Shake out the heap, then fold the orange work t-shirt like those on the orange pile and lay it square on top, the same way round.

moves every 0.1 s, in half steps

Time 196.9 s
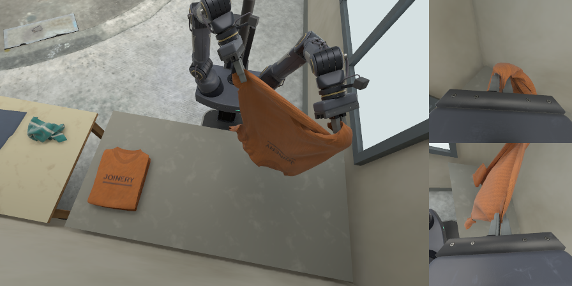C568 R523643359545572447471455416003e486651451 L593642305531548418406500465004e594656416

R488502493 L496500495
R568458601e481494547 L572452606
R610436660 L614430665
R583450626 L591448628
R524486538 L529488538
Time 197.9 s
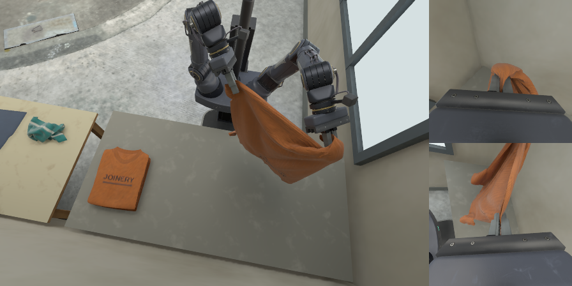C568 R519645354545572447471456415003e483651447 L589644299531548418406501465004e591657413

R504494514
hold
hold
hold
hold
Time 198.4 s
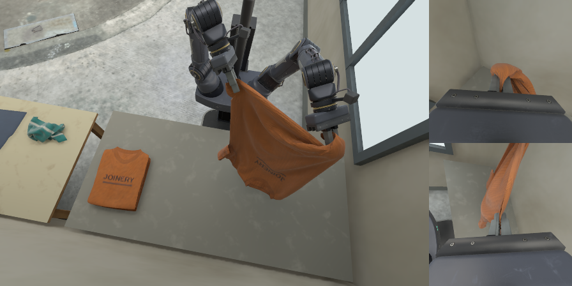C568 R519645355545571446471455416003e483651448 L590643300530547417406500466004e592657413

hold
hold
hold
hold
hold
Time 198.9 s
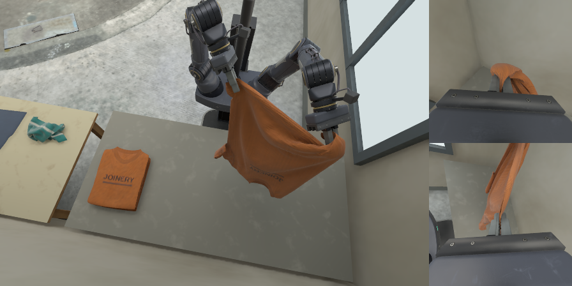C568 R520645355545571446471455416003e483651448 L590643301530547417406500466004e592657413

hold
hold
hold
hold
hold
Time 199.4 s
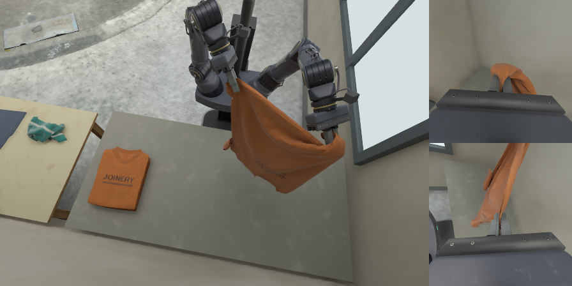C568 R520645355545571446471455416003e483651448 L590643301530547417406500466004e592657413

hold
hold
hold
hold
hold
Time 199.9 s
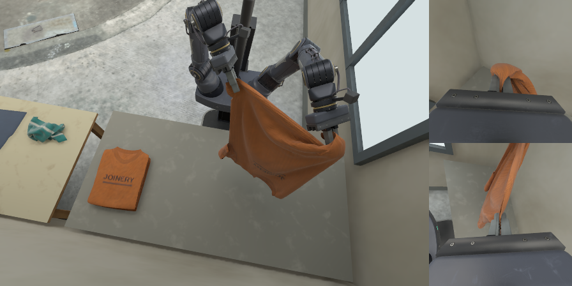C568 R520645355545571446471455416003e483651448 L590643301530547417406500466004e592657413

hold
hold
hold
hold
hold
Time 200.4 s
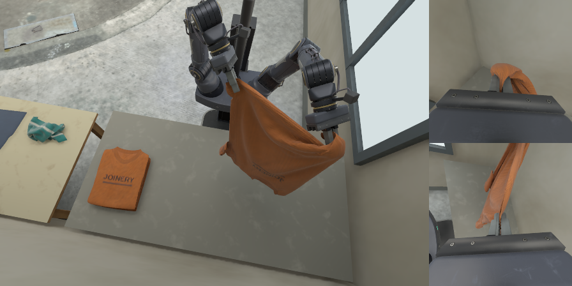C568 R520645355545571446471455416003e483651448 L590643301530547417406500466004e592657413

hold
hold
hold
hold
hold
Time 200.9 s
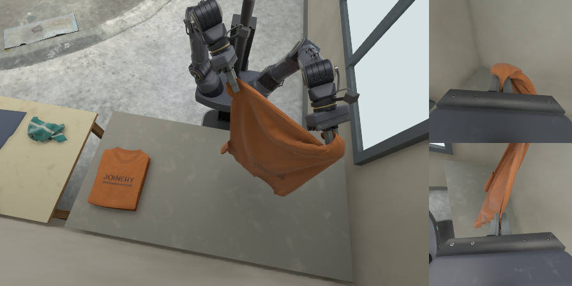C568 R520645355545571446471455416003e483651448 L590643301530547417406500466004e592657413

hold
hold
hold
hold
hold
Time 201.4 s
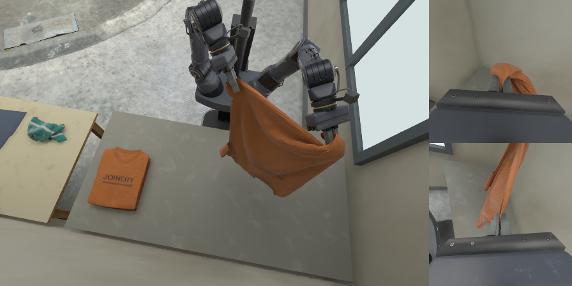C568 R520645355545571446471455416003e483651448 L590643301530547417406500466004e592657413

hold
hold
hold
hold
hold
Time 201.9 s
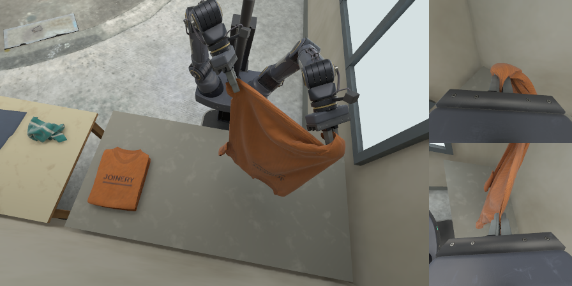C568 R520645355545571446471455416003e483651448 L590643301530547417406500466004e592657413

hold
hold
hold
hold
hold
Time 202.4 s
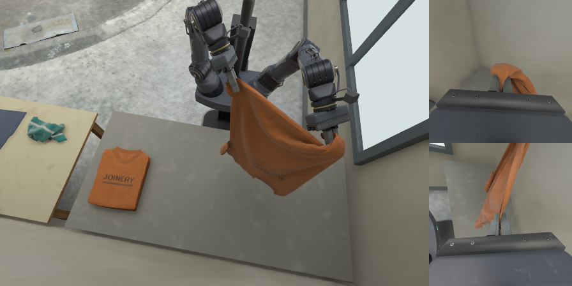C568 R520645355545571446471455416003e483651448 L590643301530547417406500466004e592657413

hold
hold
hold
hold
hold
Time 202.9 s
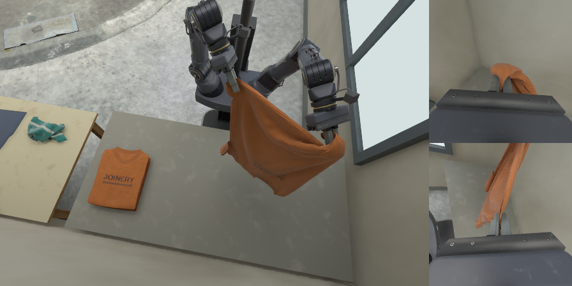C568 R520645355545571446471455416003e483651448 L590643301530547417406500466004e592657413

hold
hold
hold
hold
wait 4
R500526512501500498500 L483500501500508500500
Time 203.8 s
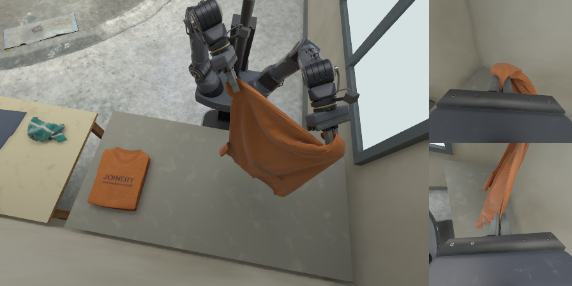C568 R520645355545571446471455416003e483651448 L590643301530547417406500466004e592657413

R503552523505504496500 L463502496500516500500
R510572534506506494500 L441502490500526500500
R517578538509508493500 L428504485502532501500
R525572536511508493500 L424506478503536499500
R530554527511510493500 L429506474503536499500
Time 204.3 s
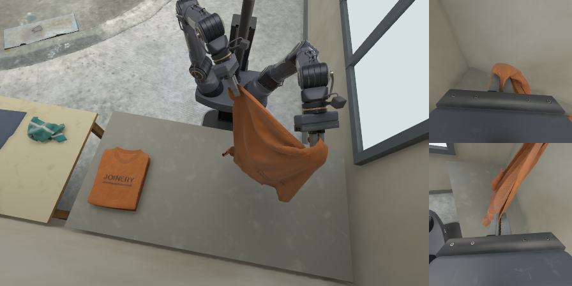C568 R523661362545573448464461415003e473651460 L575645296511549413401500487004e590658410

R535530516510508494500 L438504470497534501500
R539508509509508493500 L445502467489532503500
R549488504510508492500 L450500463484530504500
R559472502508508491500 L452500460479530504500
R566454499507506492500 L457500456476528505500
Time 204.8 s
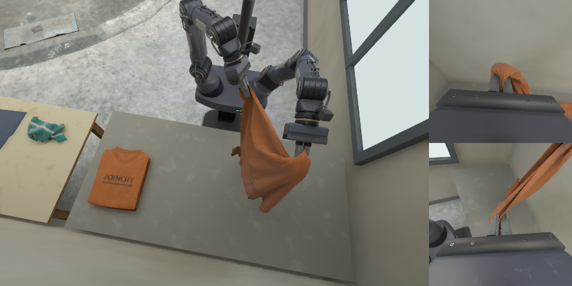C568 R535662364546574451455471415003e478650458 L561646286486541410401499515004e591662404

R569440497507506492500 L460500453476528505500
R562440497507506492500 L471498459482524503500
R545452499 L484498472487516502500
R521472503 L491498488492508502500
R506488506499500497500
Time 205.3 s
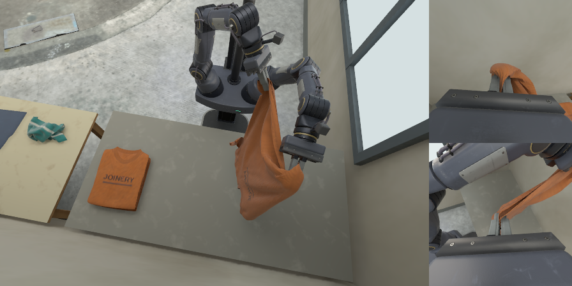C568 R548650363547574452451477416003e493651450 L555647277470528409405500532004e593666398

hold
hold
hold
hold
hold
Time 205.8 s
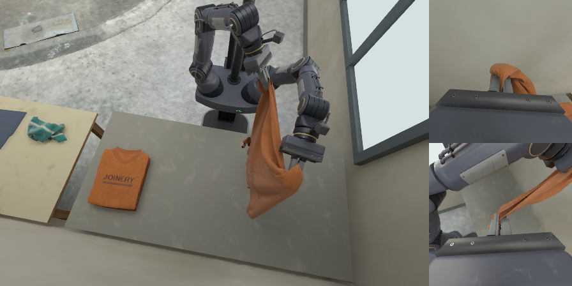C568 R548650363547574452451477416003e493651450 L555647277469527409405500532004e594666398

B500504499
B499512496
B499522492
B498531489
B498540487
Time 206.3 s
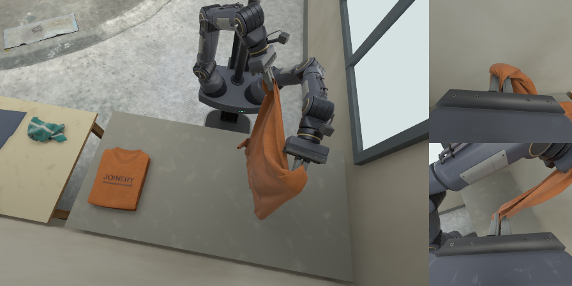C568 R553650362547574451449477417003e500651450 L558647276468527409406500534004e600666396

B497548484
B497556481
B497561479
B497566477
B497571476
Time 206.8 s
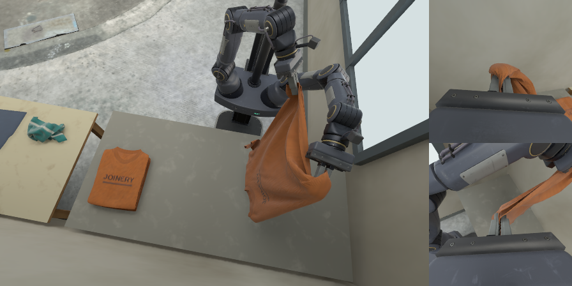C568 R575650358543574448444477421003e528651449 L574647272462527412408500540004e624666388

L502498501 B497573475
B497573475
B497572475
B497570476
B497568477
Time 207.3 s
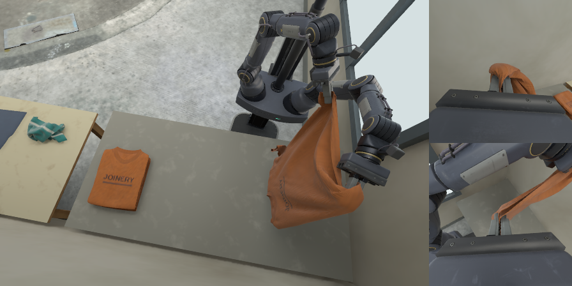C568 R602650349538574444437477426003e563651445 L594647264454527416412500548004e653666376

B497563479
B497558481
B497553482
B498545484
B498536487
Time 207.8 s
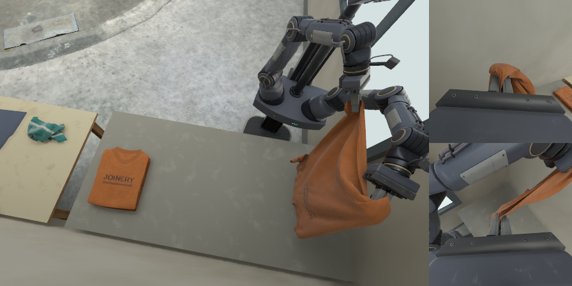C568 R623650341534574442432477430003e590651439 L609647257448527419416500554004e675666364

B498527491
B499518494
hold
hold
hold
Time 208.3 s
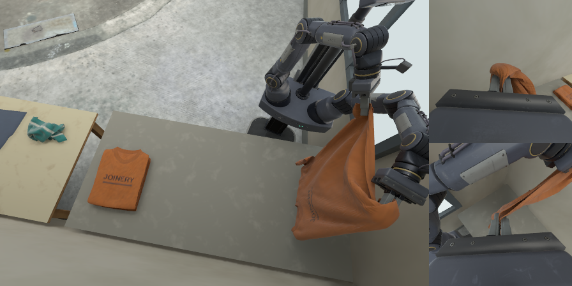C568 R628650339533574441431477432003e597651438 L612647255447527420417500556004e681666361

hold
hold
hold
hold
hold
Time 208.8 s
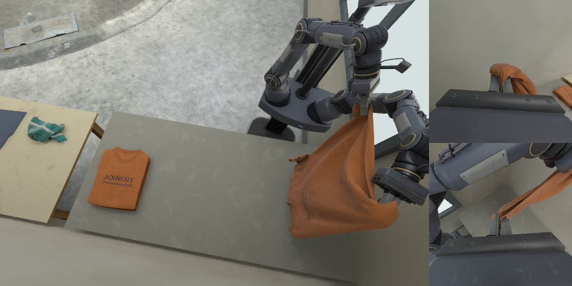C568 R628650339533574441431477432003e598651437 L613647255447527420417500556004e681666361

L500498504
hold
hold
hold
hold
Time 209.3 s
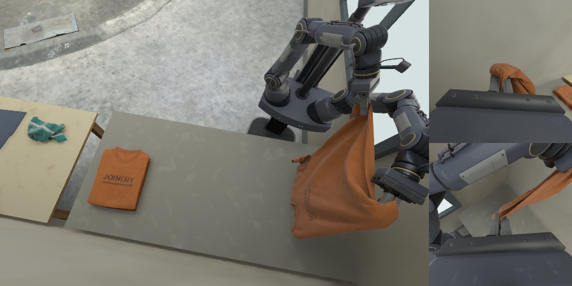C568 R628650339533574441431477432003e598651437 L613647255447527420417500555004e682666361

hold
hold
hold
hold
hold
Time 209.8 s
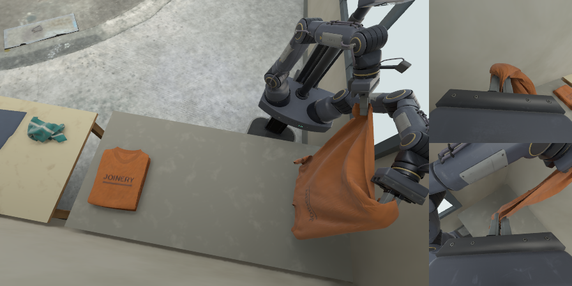C568 R628650339533574441431477432003e598651437 L613647255447527420417500555004e682666361

hold
hold
hold
hold
hold
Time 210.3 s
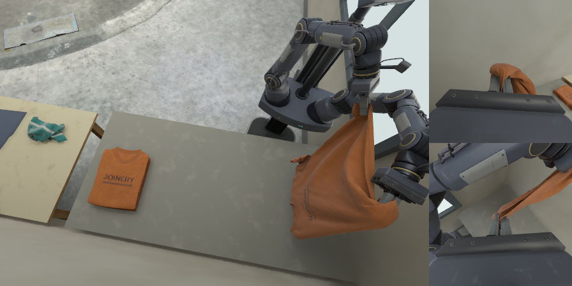C568 R628650339533574441431477432003e598651437 L613647255447527420417500555004e682666361

hold
hold
hold
hold
hold
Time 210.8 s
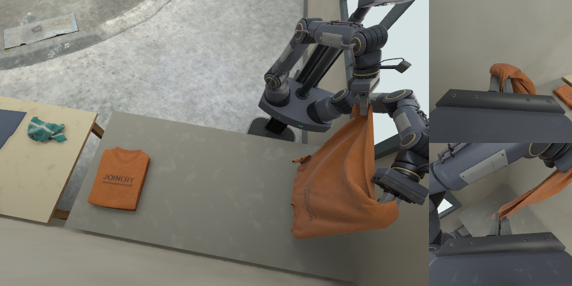C568 R628650339533574441431477432003e598651437 L613647255447527420417500555004e682666361

hold
hold
hold
hold
hold
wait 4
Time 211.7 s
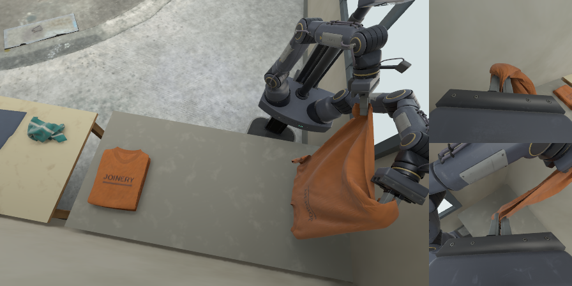C568 R628650339533574441431477432003e598651437 L613647255447527420417500555004e682666361

R484514507 L483512506
R469530509500498500500 L465530507501502498500
R450546514502496501500 L444548511502504497500
R438558514 L436558513504504498500
R435566515502498501500 L433566516504504498500
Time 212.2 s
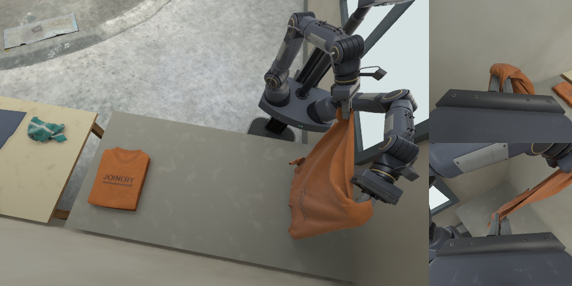C568 R618661341534575443432478430003e590650444 L601658256445530422418500557004e679666361

R437568516502496501500 L435568515504506498500
R439570517503496502500 L436570513504506498500
R441570514 L439570513504504498500
R441572514503496502500 L439572513502504497500
R445572514 L442572512502506497500
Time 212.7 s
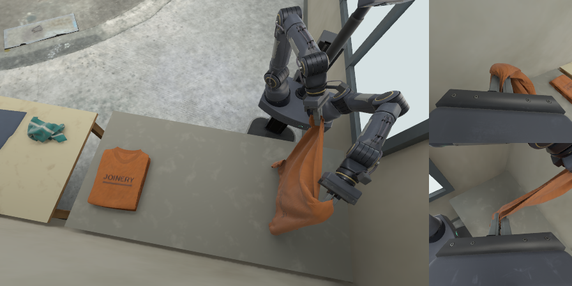C568 R602680344535576446435478427003e579651452 L585677259443534425420501561004e672667360

R448572513502496501500 L444574511504506498500
R452574514501496503500 L449574512504504498500
R454574515502496504500 L452574511504504498500
R455576513 L453576512504504498500
R459576511502498501500 L456580511504506498500
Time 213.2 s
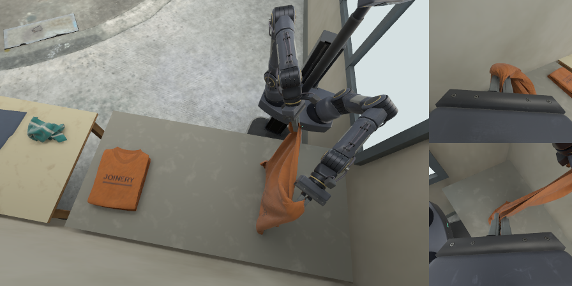C568 R589700346535578448437478425003e573652455 L572697262441538429423500564004e664671358

R462576510502496501500 L459578511502506497500
R463578511503496502500 L462578510504504498500
R466578510503496502500 L464578509505504496500
R468580511502496501500 L467582508505504496500
R471582510502496501500e512498468 L467582508505504496500
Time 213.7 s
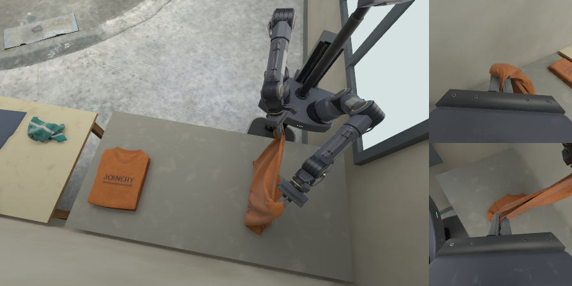C568 R580720348536579451440479423003e573652451 L562718263440543433426500567004e655677355

R471582510e515498460 L467584508506502494500
R472584509502496501500e511500453 L470584508506502494500
R474584508502496501500 L473584507505504496500
R476588509502496504500 L474590508505504496500
R476588509502496504500 L474590508506502494500
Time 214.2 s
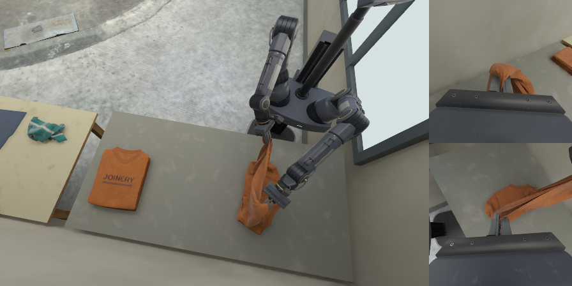C568 R573743349537580453443479420003e575653440 L554741265440549437427500569004e646687352

R479588508502496501500 L474588508506502494500
R480588507502496501500 L478588506506502494500
R482590508502496501500 L483594506505504496500
R484590507502496501500 L483594506505504496500
R486590508502496501500 L484590507505504496500
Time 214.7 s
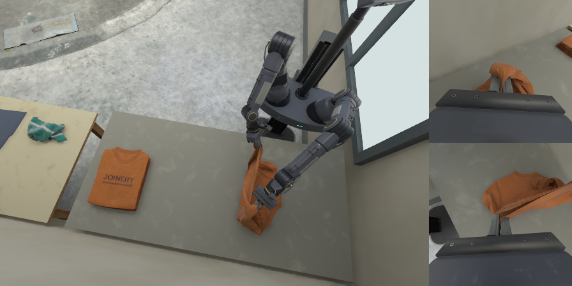C568 R567766351537581455445480419003e570658423 L548765266441555441429500571004e638700348

R491572507 L490570506505502496500
R495552504 L495550504
R501524503500498500500 L498524503501500498500
hold
hold
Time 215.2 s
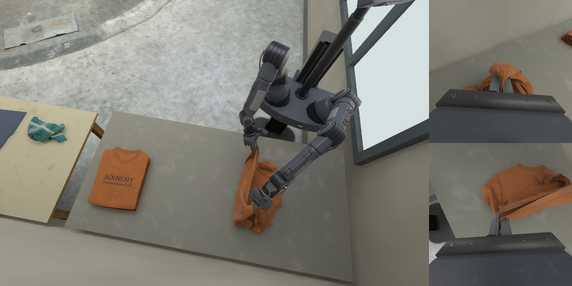C568 R566776351538582456446481418003e565663415 L546774267442558442430500571004e635707347

hold
hold
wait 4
B500499500
B502494500
B504485500
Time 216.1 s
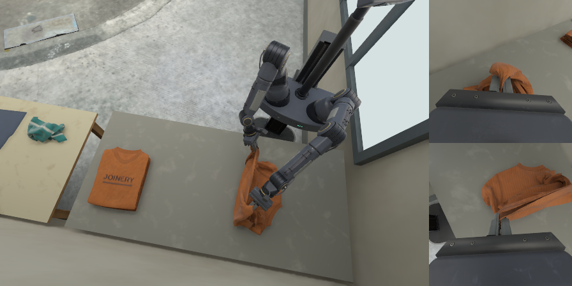C568 R565776351538582456447480418003e565663415 L545774267442557442430500571004e634707347

B507474500
B509464500
B511455500
R498500503 B513448501
B515443501
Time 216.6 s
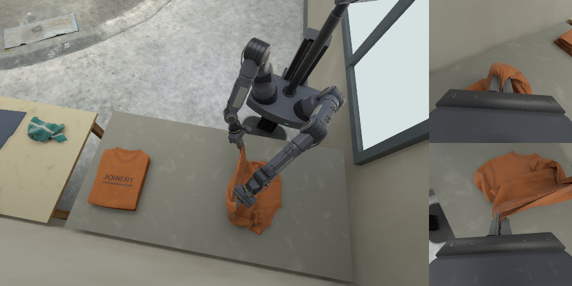C568 R543776355538582456447480418003e545663418 L524774271442557442429500571004e615708350

B517437500
B517433500
B518430500
B518430500
B518431500
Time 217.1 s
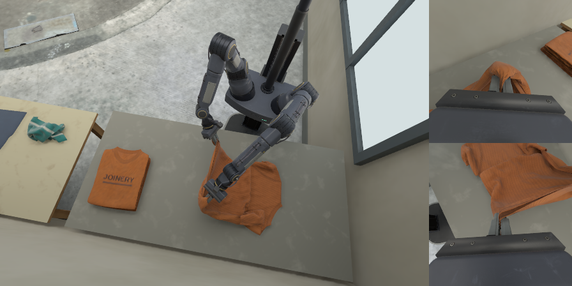C568 R506776361538582456447481418003e510663424 L487774276442558442429500571004e580707356

B517434501
B516438500
B515441500
B513450500
B511457500
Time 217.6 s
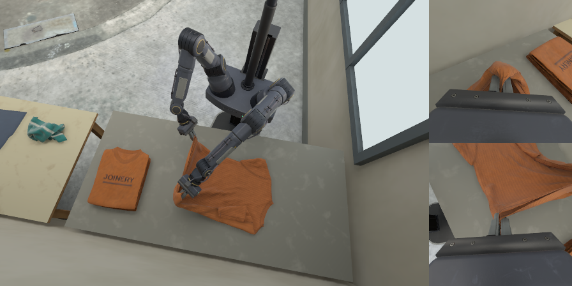C568 R476776366538581456447481418003e478663429 L457774281442558442429500571004e548707362

B509465500
B507475500
B504485500
hold
hold
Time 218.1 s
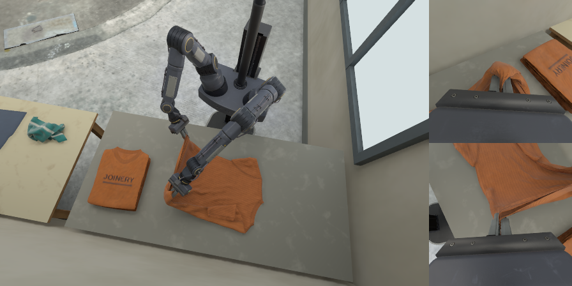C568 R467776367538582456447481418003e467663431 L448774283442558442429500571004e536707363

hold
hold
hold
hold
hold
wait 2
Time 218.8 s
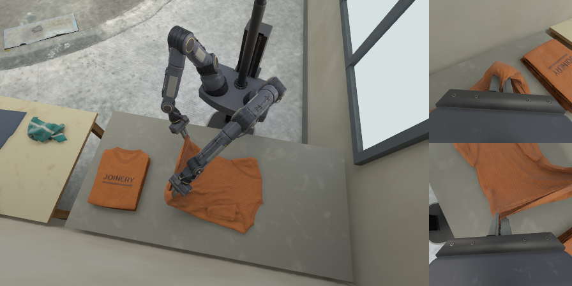C568 R467776367538582456447481418003e467663431 L448774283442558442429500571004e536707363

R516482500 L522484502
R532464501500502500500 L542470499499498502500
R551442500498502499500 L564452498
R561430499498502499500 L578442498497496501500
R562424497498502499500 L585436494496496502500
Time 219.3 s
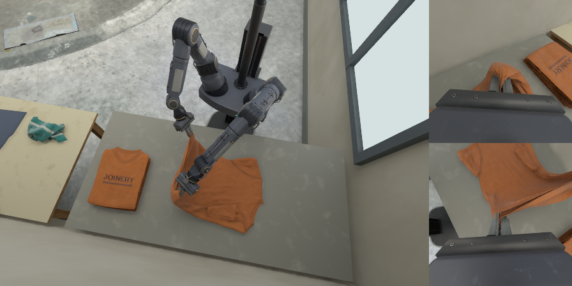C568 R476766367538581455445480419003e472657440 L459766282443556440428500570004e543695365

R562424497498502499500 L582436495
R559422498498502499500 L580436494499496502500
R559420498498502499500 L576436497499496502500
R559418498498504499500 L574434497496496502500
R557418499 L571432498496496502500
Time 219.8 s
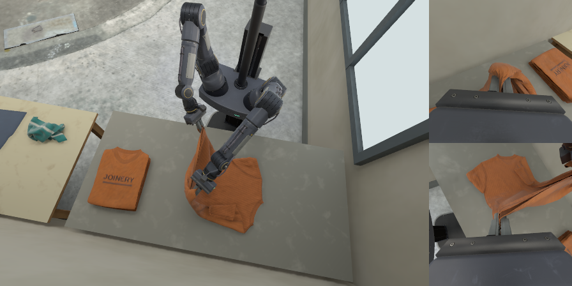C568 R491746366537580453443479420003e479652456 L479750281443554438426500567004e559680368

R554418499 L568432496
R550418497499502497500 L562432497499496502500
R550416497499504497500 L560430496
R548416498498504499500 L557430499497496501500
R547414500498504499500 L552428498496496502500
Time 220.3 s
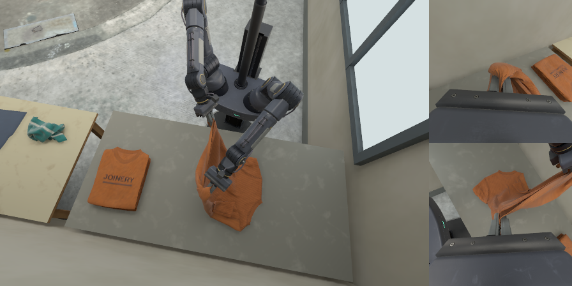C568 R504725365536580452441479422003e480651467 L495732280445552435424500565004e576671372

R542416499498504499500e507500520 L545430499
R540414498e510498515 L540430498499496502500
R540414498497502498500e510498511 L538428499499496502500
R538414499497504498500e508498507 L534428502497496501500
R535414500497504498500 L532428501497496501500
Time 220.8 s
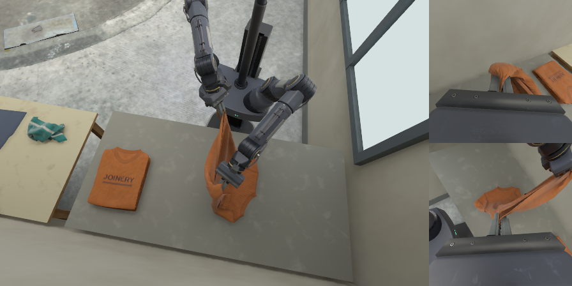C568 R514703364535578449438478424003e481651471 L505714280446550432422500562004e587666377

R535412500497504498500 L531426499497496501500
R533410499498504496500 L531426499499496502500
R533410499498504499500 L528426500499496502500
R533406499497504498500 L528424500
R532406501497504498500 L525422501497496501500
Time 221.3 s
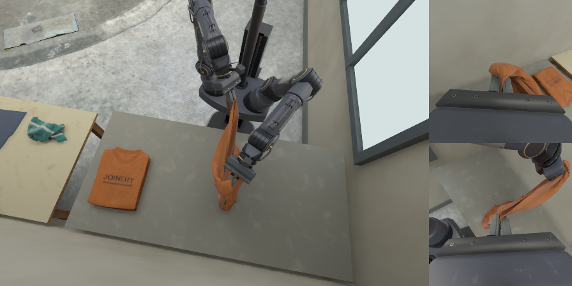C568 R523680363534577446435478427003e486650470 L512696280448549430420500560004e593663381

R528406500497504498500 L525420501
R526406499497504498500 L519420504499496502500
R524406498497504498500 L518424501499496502500
R523404500497504498500 L513420501497496501500
R521408501497504498500 L511424502497496501500
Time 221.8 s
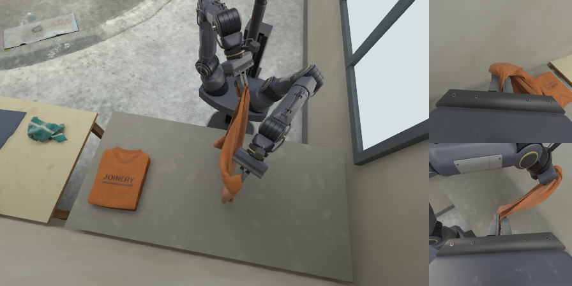C568 R529656362533575443432477430003e496650462 L518676280450547428418500557004e593662384

R515422502497504498500 L505436503
R511444502 L502456501
R505470503 L499478502500498500500
R502488504
hold
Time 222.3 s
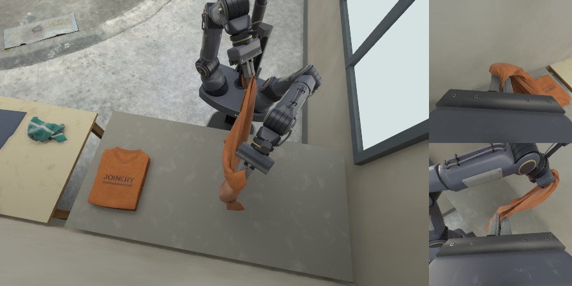C568 R532644362533575442431477431003e501651454 L519666280450547427417500556004e591662384

L499498502
hold
hold
hold
B500501500
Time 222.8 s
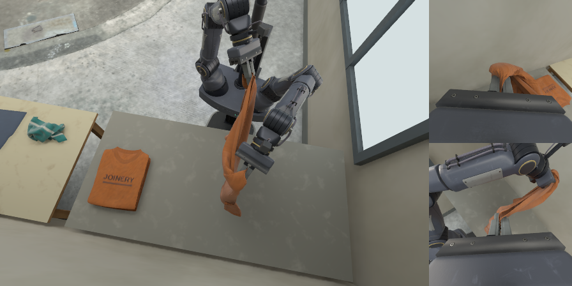C568 R532644362533574442431477431003e501651454 L519666280450547427417500556004e591662384

B499506500
B496514500
B494524500
B491534499
B489544499
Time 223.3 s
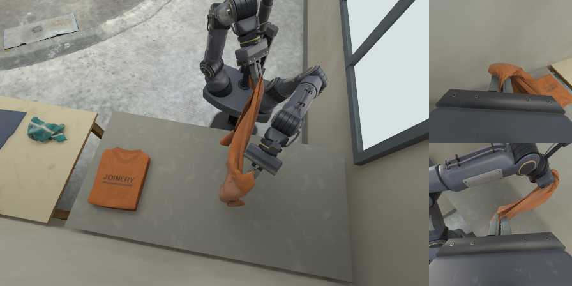C568 R540644360533574442431477431003e510651453 L527665279451547427417500556004e600662382

B487551499
B486559500
B485562499
B484566499
B483569499
